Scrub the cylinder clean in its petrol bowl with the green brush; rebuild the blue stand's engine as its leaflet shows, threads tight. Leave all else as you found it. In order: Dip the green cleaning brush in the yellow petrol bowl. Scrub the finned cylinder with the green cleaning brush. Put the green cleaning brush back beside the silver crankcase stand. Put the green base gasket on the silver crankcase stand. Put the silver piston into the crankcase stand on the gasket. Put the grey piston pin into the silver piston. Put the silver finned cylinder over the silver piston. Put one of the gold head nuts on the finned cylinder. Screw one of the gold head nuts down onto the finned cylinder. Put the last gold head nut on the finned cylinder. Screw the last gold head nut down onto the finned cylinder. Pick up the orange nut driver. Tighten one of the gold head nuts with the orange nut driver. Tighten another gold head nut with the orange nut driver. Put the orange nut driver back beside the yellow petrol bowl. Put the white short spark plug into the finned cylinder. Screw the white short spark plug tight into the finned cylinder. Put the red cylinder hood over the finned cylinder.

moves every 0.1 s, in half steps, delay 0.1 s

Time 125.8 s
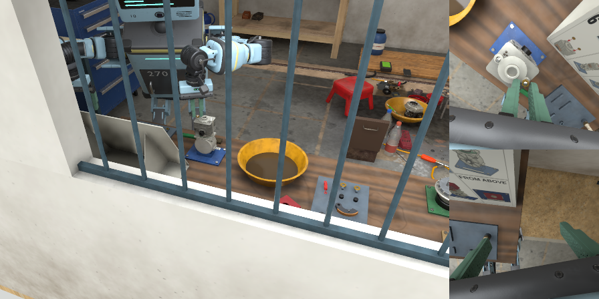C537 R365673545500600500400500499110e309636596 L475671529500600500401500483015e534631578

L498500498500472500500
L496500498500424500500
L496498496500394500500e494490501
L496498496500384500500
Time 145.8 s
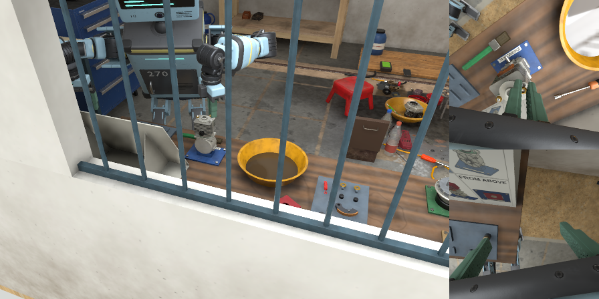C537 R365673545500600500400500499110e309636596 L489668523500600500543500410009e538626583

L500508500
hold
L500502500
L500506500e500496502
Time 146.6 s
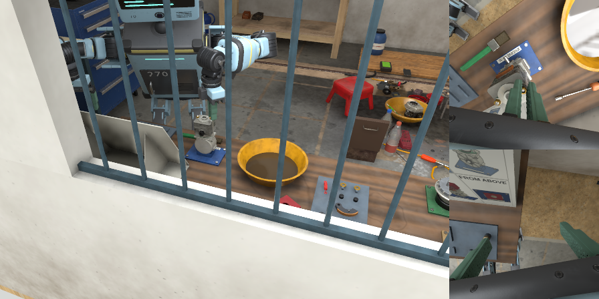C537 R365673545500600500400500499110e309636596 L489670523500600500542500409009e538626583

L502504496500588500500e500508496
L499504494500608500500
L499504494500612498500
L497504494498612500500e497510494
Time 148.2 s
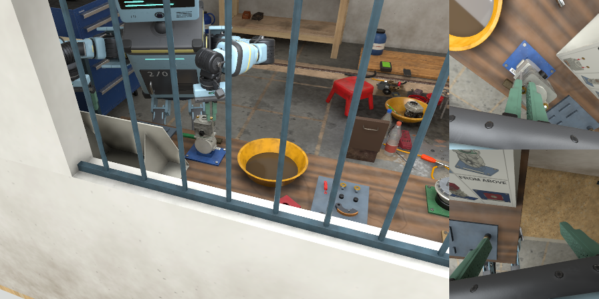C537 R365673545500600500400500499110e309636596 L488670521500600500401500483011e536631580

L502508502500452500500
L504506502500406500500e504494504
L504502504500386500500
L505500505500382500500e505490505
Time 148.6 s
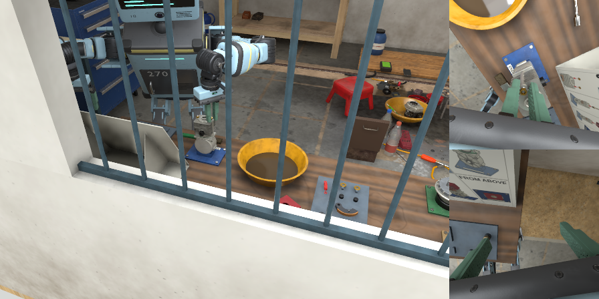C537 R365673545500600500400500499110e309636596 L489671521500600500427500431015e538630581

L503500506500386500500
L502498504500386500500e503488506
L501500506500388502500
L499500506500390502500e503488506
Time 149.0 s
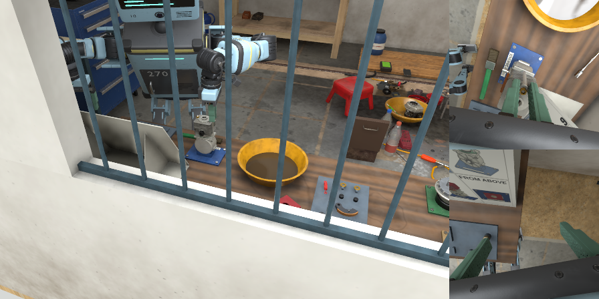C537 R365673545500600500400500499110e309636596 L490671522501600499494499400015e538628582

L498500504502398500500
L498500504502414500485
L498500502500446500500
L500500502500478500500
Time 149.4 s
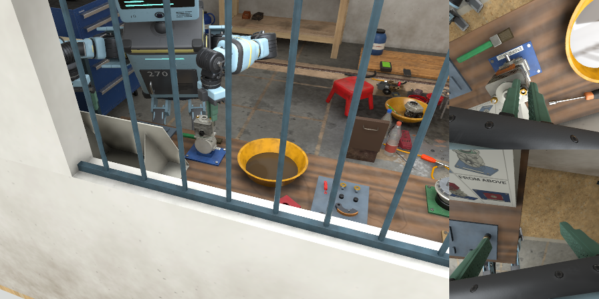C537 R365673545500600500400500499110e309636596 L489671523501600500562500422009e538627583

Le498490502
L500500500500504500500
L502500498500540500500
L502500496500582500500
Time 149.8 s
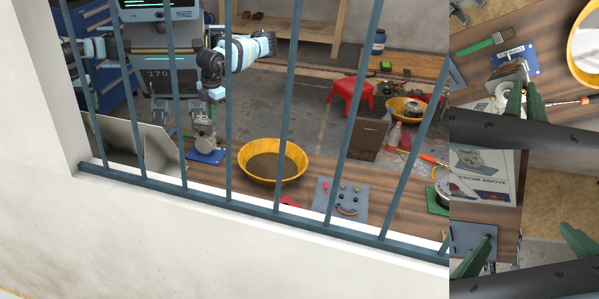C537 R365673545500600500400500499110e309636596 L489671523501600500560500420009e538625583

L502500496500606500500e502512498
L501500494500612500500
L499500494500612500500e498510496
L499500494498612500500
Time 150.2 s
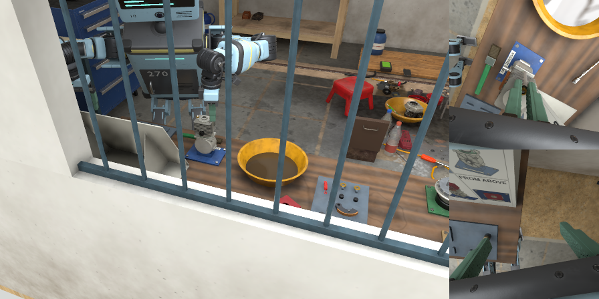C537 R365673545500600500400500499110e309636596 L489671522500600500476500403009e538629581

L497500494498614500500e498508496
L496500496498616500500
L496500496498608500500
L496500498500596500500e496502496
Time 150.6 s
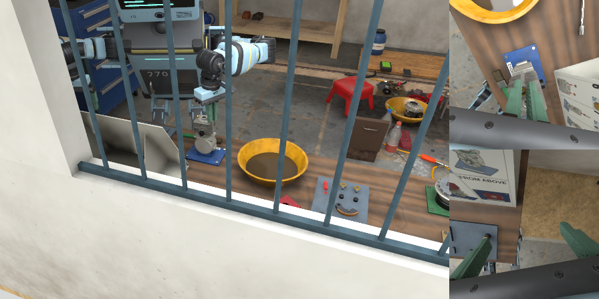C537 R365673545500600500400500499110e309636596 L489671521500600500411500455009e537631580

L498500498500566500510
L498500500500532500506
hold
hold
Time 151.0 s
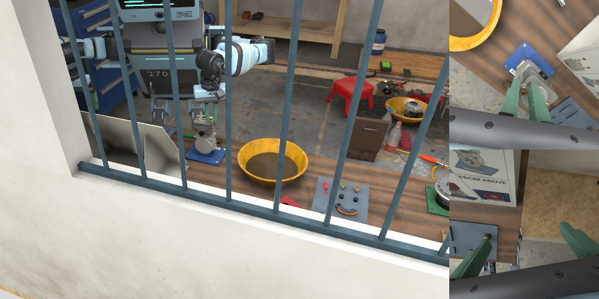C537 R365673545500600500400500499110e309636596 L488671521500600500401500484015e537631580

L502500500500472500500
L504500502500426500500
L504500504500394500500e505490505
L504500504500384500500
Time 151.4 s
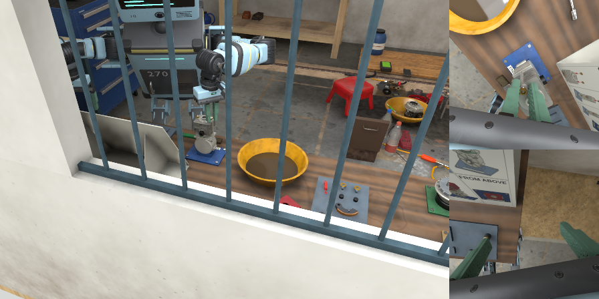C537 R365673545500600500400500499110e309636596 L489671521500600500420500440015e537630581

L504498504500384500500
L503500506500386500500e505488507
L501500506500388502500
L501498506500388502500
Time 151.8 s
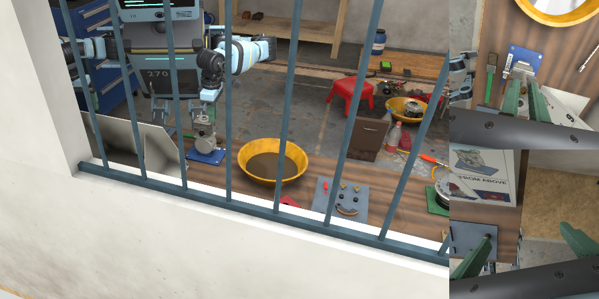C537 R365673545500600500400500499110e309636596 L489671522501600499483500401015e538629582

L499500506502392500500e501488506
L498500504502404500500
L498500502500428500485
L498500502500462500500
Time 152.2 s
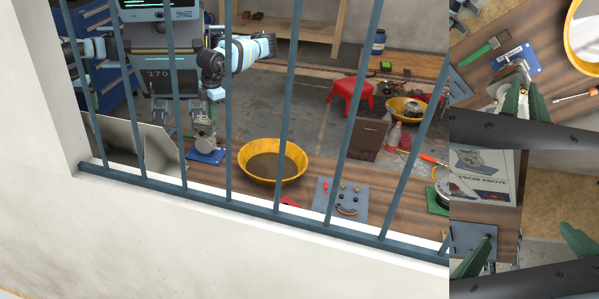C537 R365673545500600500400500499110e309636596 L489671523500600500560500420010e538626583

L500500502500488500500
hold
L500500500500518500500
L502500498500562500500e500504498
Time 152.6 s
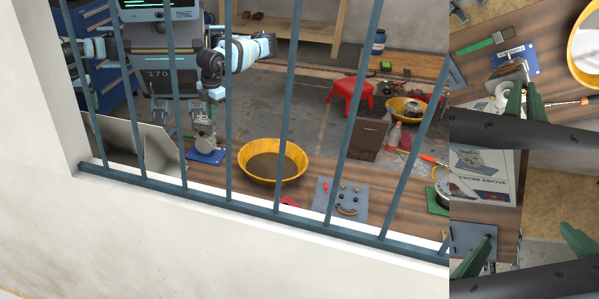C537 R365673545500600500400500499110e309636596 L489671523500600500563500422009e538626583

L504500496500598500500
L501500494500610500500e498508496
L501500494500610500500
L499500494498612500500
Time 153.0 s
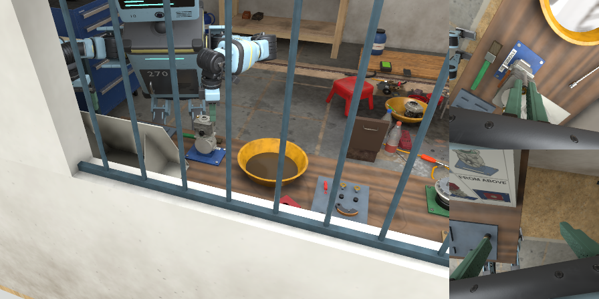C537 R365673545500600500400500499110e309636596 L489671522500600500486500401009e538629582

L497500494498614500500e498508496
L498500496498612500500
L496500496498612500500e498506496
L496500496500602500500
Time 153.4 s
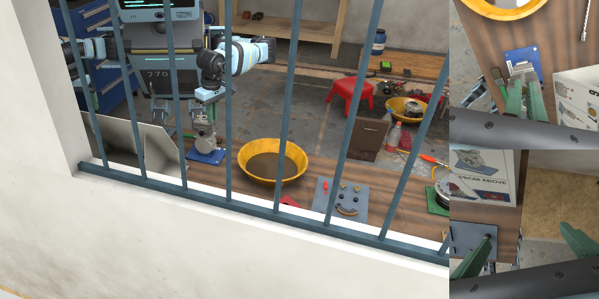C537 R365673545500600500400500499110e309636596 L489671521500600500422500437009e538630581

L496500498500584498510
L498500498500550500506
hold
L500500500500502500500
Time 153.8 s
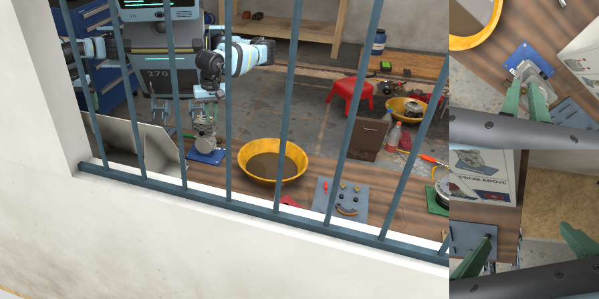C537 R365673545500600500400500499110e309636596 L488671521500600500401500483015e537632580

L500500502500492500500
L502500502500450500500e502492504
L504500502500406500500
L504498504500386500500e505490505
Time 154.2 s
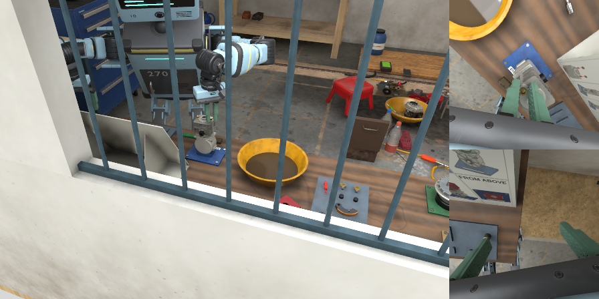C537 R365673545500600500400500499110e309636596 L489671521500600500414500449015e537631580

L505500505500384500500
L505500505500386500500e505488505
L503500506500388500500
L501500506500386500500e500486504
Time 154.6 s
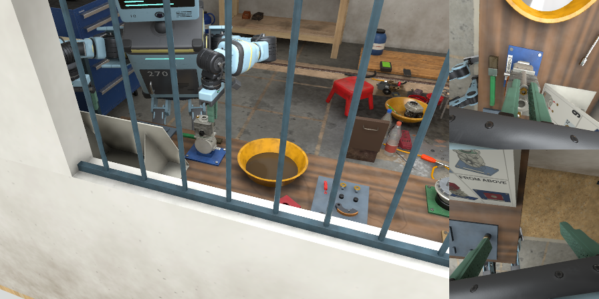C537 R365673545500600500400500499110e309636596 L489671522500600500483500401015e538629582

L501502506502388500500
L498498504500398500500
L496500504500412500485e498486504
L498500502500444500500
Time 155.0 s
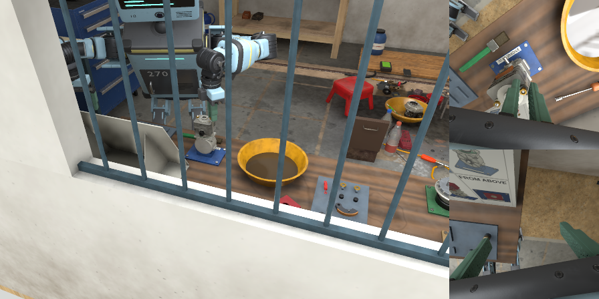C537 R365673545500600500400500499110e309636596 L489671523501600500556500417014e538626583

L498498502500478500500
L500498500
L500498500500504502500
L500498498500540500500
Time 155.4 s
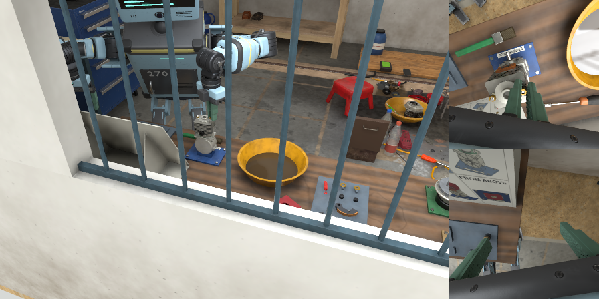C537 R365673545500600500400500499110e309636596 L489671523501600500564500423009e538626583

L502498496500582500500
L501498494500606500500e500512496
L501498494498612500500
L499498494498612500500e500506498
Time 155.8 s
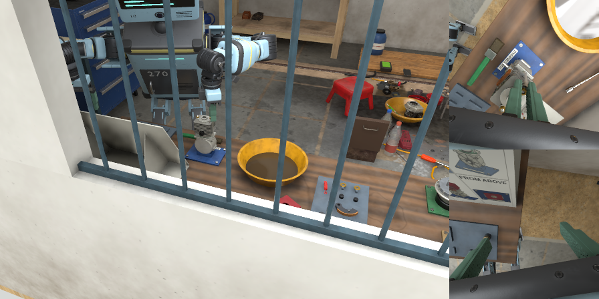C537 R365673545500600500400500499110e309636596 L490671522500600500496500400009e538629582

L497498494500610500500
L498498496500610500500
L496498496500614500500e495510495
L496498496500610500500
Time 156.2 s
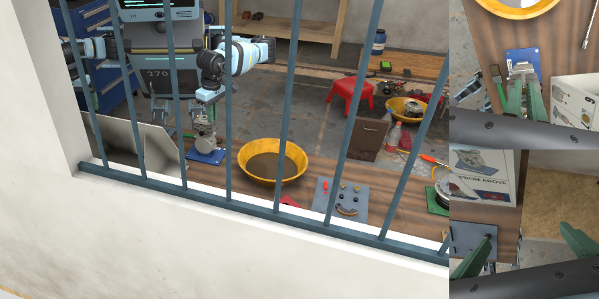C537 R365673545500600500400500499110e309636596 L489671521500600500429500429009e538630581

L496498498500594500500e498502500
L496498500500568500500
L498498500500532500500
hold
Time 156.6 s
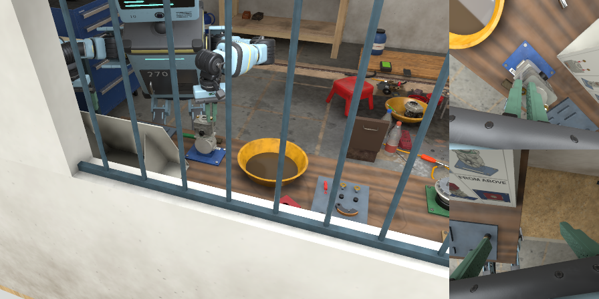C537 R365673545500600500400500499110e309636596 L488671521500600500402500482009e537631580

hold
hold
hold
hold
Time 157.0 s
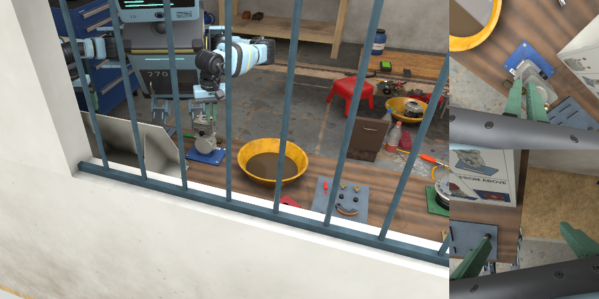C537 R365673545500600500400500499110e309636596 L488671521500600500401500483009e536631580

L500496502
hold
hold
L500496502500500500510
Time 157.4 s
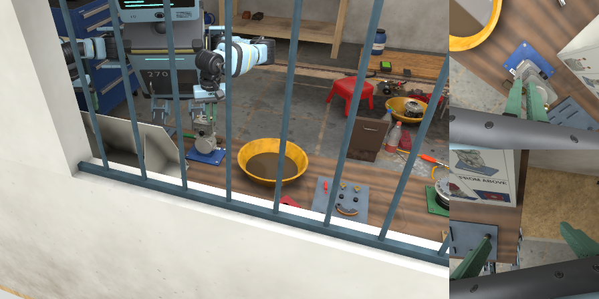C537 R365673545500600500400500499110e309636596 L488671521500600500401500483009e537631580

L500496502500500500506
hold
hold
L502502500500474500500
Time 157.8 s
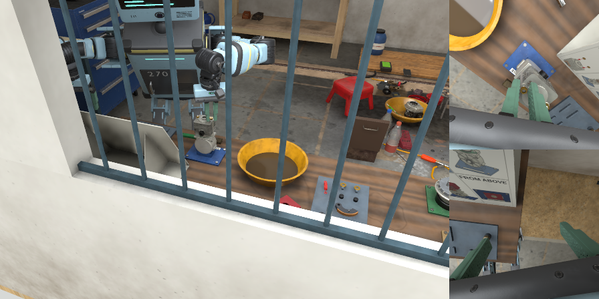C537 R365673545500600500400500499110e309636596 L488671521500600500401500483015e537631580

L504502502500426500500
L504500504500394500500e505490505
L504500504500384500500
L505500505500382502500e507488507
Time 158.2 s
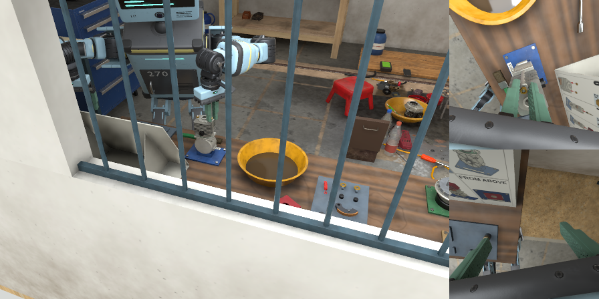C537 R365673545500600500400500499110e309636596 L489671522500600500435500424015e538630581

L503502506500388502500
L503498506500388500500
L501500506502388500500e500490504
L499500506502392500500
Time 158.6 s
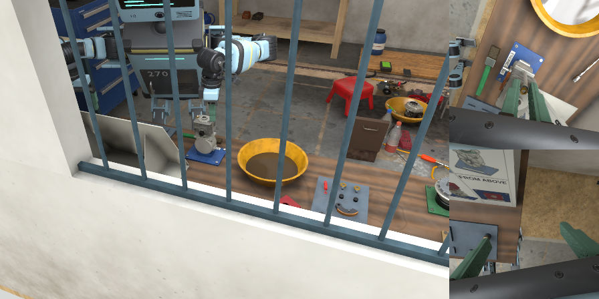C537 R365673545500600500400500499110e309636596 L490671523500600500516500401015e539628582

L496500504500406500500e498486504
L498500502500428500485
L498498502500462500500
hold
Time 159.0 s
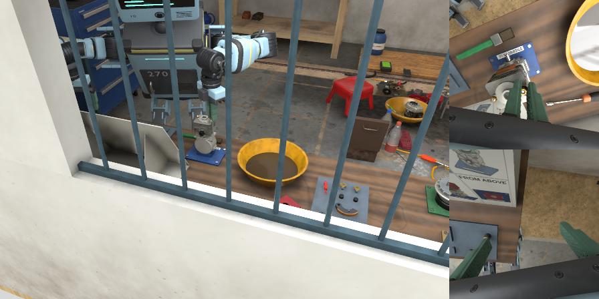C537 R365673545500600500400500499110e309636596 L489671523501600500563500422009e538626583

hold
L500500500500518500500
L502500498500562500500
L502500496500598500500e500508496
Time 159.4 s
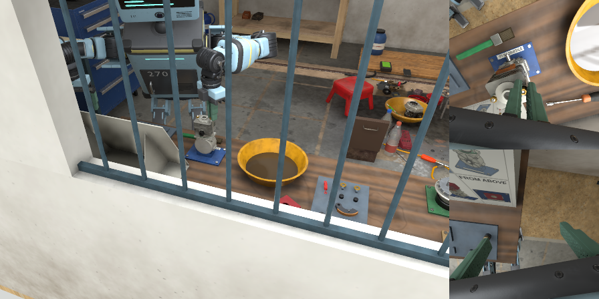C537 R365673545500600500400500499110e309636596 L489671523501600500547500412009e538627582

L502500496500610500500
L499500494500612500500
L498500496500612500500e495508495
L498500496500610500500
